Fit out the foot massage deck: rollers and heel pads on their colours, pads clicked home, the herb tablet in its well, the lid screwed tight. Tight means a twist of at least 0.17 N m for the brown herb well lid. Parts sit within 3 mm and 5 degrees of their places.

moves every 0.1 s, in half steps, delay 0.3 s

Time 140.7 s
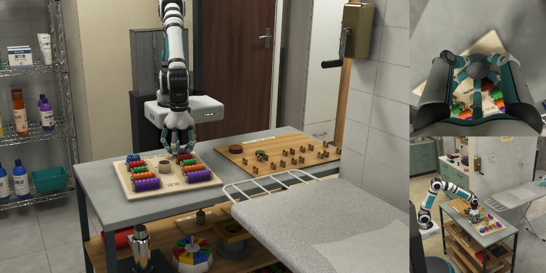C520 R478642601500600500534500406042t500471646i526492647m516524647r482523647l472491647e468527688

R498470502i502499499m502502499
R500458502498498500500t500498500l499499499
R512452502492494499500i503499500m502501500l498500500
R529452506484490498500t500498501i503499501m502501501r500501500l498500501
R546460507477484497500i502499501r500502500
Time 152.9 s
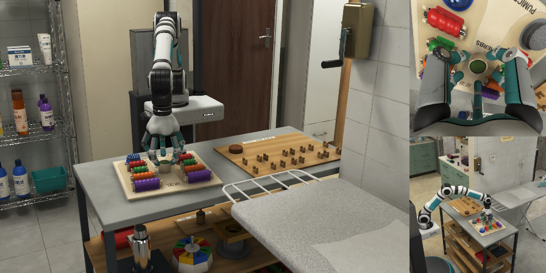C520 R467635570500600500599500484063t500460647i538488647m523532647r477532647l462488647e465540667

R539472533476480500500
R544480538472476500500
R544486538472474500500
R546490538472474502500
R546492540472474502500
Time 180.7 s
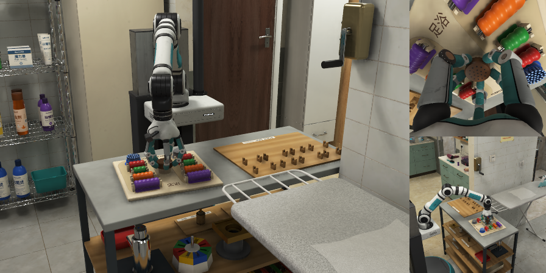C520 R467640570500600500473500596048t500468647i530488647m522523647r487529647l470489646e465542666

R500496502t500496500i504499500m502503500r497503500l496499500
R500490502500508500500t500495500i506499500m502506500r494504500l493499500
R498482502498516500500i505500500r494502500l495499500
R498470502i503501500m500504500r495500500
R499456504496504499500t500499500m499503500r497499500
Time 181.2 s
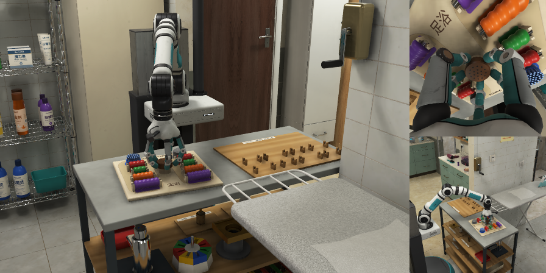C520 R467640570500600500471500596054t500465646i532487646m523525646r484531646l467489646e465542666

R501444504488498500500
R499438508480496499500r499500500
R500434512472494500500r499500500
R498434514466492501500
R500434514462490502500
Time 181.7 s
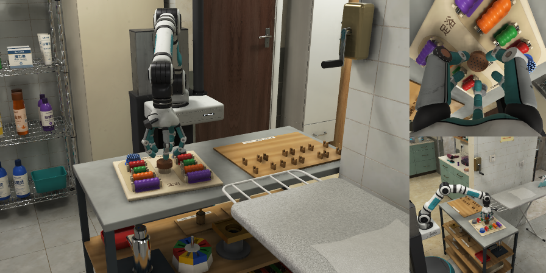C520 R467628571500600491475508597061t500461646i536488646m523531646r478532646l463488646e465535674

R500436512462492502500
R500436512464492501500
R498440512464492501500
R498446512462494504500
R498454512464494503500
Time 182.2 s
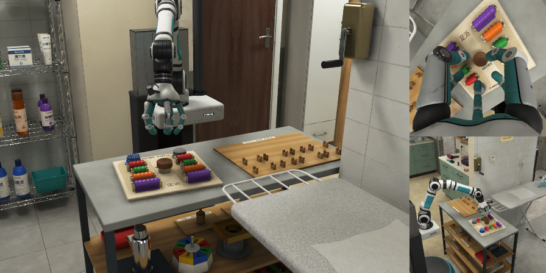C520 R467612573501592462469536588062t500461646i536488646m523531646r477531646l463488646e464525692

R500464512468494503500
R498474510472496504500
R499482506480496503500
R499488504488498502500
hold
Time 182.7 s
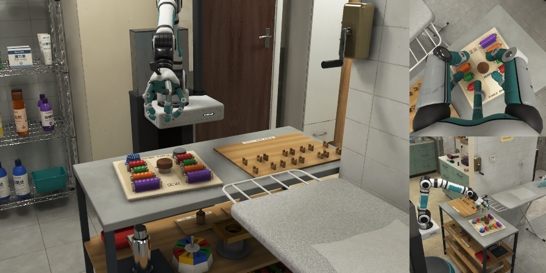C520 R467599575501574433462562568062t500461646i536488646m523531646r477531646l463488646e464520713

hold
hold
hold
hold
hold
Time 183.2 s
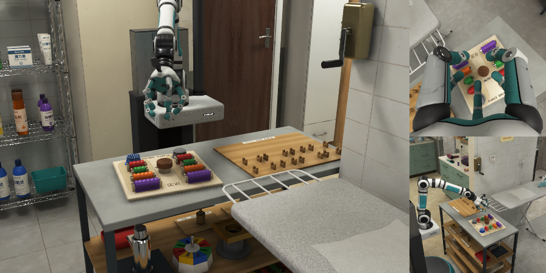C520 R467597575501571429461565565062t500461646i536488646m523531646r477531646l463488646e464519716

hold
hold
hold
hold
hold
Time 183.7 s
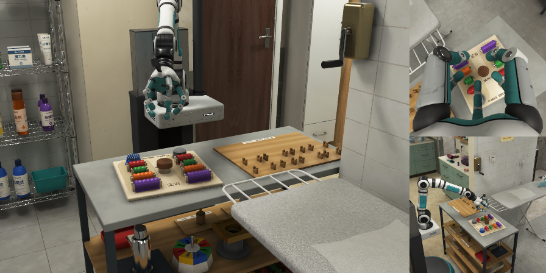C520 R467597575501571429461565565062t500461646i536488646m523531646r477531646l463488646e464519715

done
